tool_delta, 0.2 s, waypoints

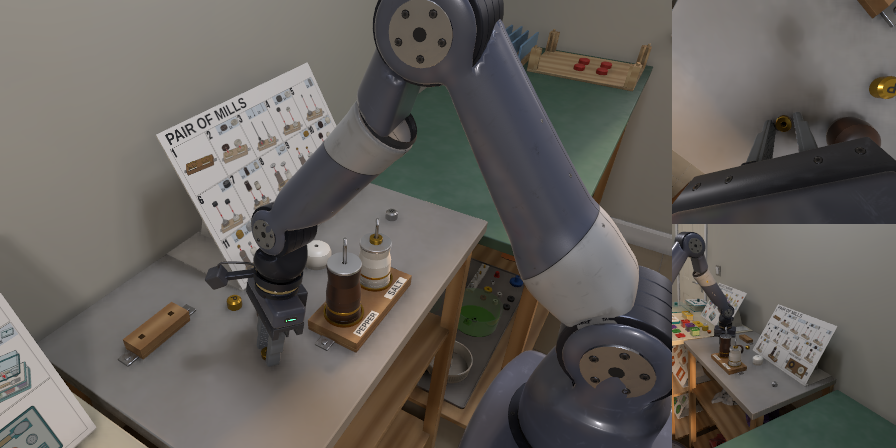R -100 634 561, -15 99 -8, -45 1 89, 29. Base. Camera 648, 0 58 82, 100 -1 0

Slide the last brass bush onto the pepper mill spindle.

R501500500501500501471 B501500500
